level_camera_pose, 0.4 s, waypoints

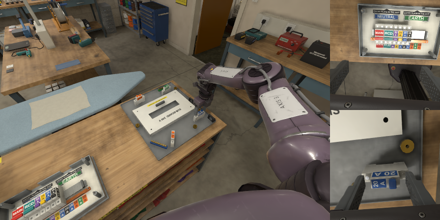R 214 656 565, 0 100 0, 83 0 56, 62. L -512 372 62, 0 100 0, 84 0 55, 110. Base. Head -21 49. Camera 1592, 0 75 66, 100 0 0
R554664391500600500583500556062 L372593265500600500584500555110 B500500500 E500500

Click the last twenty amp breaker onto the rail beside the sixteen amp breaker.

R553668391500600500583500556062
